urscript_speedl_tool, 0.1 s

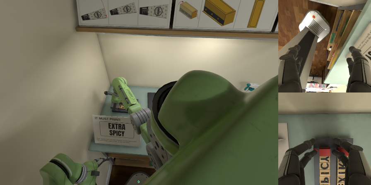R -189 758 532, -27 96 3, 7 -1 100, 45, tips 18 -31 147, 18 30 147, -18 28 146, -18 -30 146. L -168 663 60, 30 95 2, -7 0 100, 126, tips 18 74 147, 18 -74 147, -18 -74 147, -18 74 147. Base. Head -50 49. Camera 1631, 0 75 66, 100 0 0

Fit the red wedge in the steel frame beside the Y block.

speedl(in_tool([0.011, -0.006, -0.078, 0.01, 0.08, 0.01]), a=5) # right
rq_move(117) # right
set_thumb([0.000, -0.022, 0.000]) # right
set_index([0.000, 0.029, 0.000]) # right
set_middle([0.000, 0.058, -0.003]) # right
set_ring([0.000, -0.030, 0.000]) # right
speedl(in_tool([0.000, 0.000, 0.000, 0.00, 0.00, 0.00]), a=5) # left
rq_move(0) # left
set_thumb([0.000, 0.000, 0.000]) # left
set_index([0.000, 0.000, 0.000]) # left
set_middle([0.000, 0.000, 0.000]) # left
set_ring([0.000, 0.000, 0.000]) # left
set_base([0.000, 0.000, 0.00])
set_head([0.00, 0.00])
